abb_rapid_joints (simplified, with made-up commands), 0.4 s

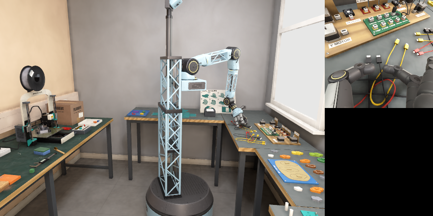R joints -18 72 7 107 78 -50 81, 665 65 34, 39 -57 -72, -78 -62 7, 17, tips 0 -21 157, 30 125 157, 0 19 160, -30 123 159. Torso joints 738. Base. Camera -506 -1774 635, 19 96 -21, 98 -19 0
MoveAbsJ [-17.8,72.1,6.9,106.8,77.7,-49.9,80.9], v10, fine, tool0;
g_MoveTo 17.4;
Set_thumb [0.0,-21.4,157.5];
Set_index [30.3,124.7,156.9];
Set_middle [0.0,19.3,160.2];
Set_ring [-30.3,122.5,159.0];
Set_torso [738.3];
Set_base [0.0,0.0,0.0];

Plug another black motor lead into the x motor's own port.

MoveAbsJ [-7.8,66.6,7.1,111.9,58.2,-29.7,88.7], v100, fine, tool0;
g_MoveTo 21.0;
Set_thumb [0.0,-23.4,157.5];
Set_index [30.3,124.8,156.8];
Set_middle [0.0,21.2,160.2];
Set_ring [-30.3,125.3,156.3];
